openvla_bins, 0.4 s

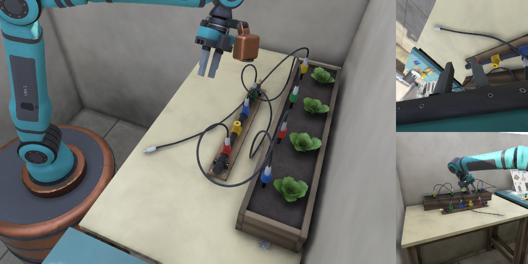R 26 -175 931, -25 93 26, 72 0 69, 32. Camera 762, 0 -68 -74

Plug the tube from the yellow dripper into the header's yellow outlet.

90 165 125 113 201 168 74
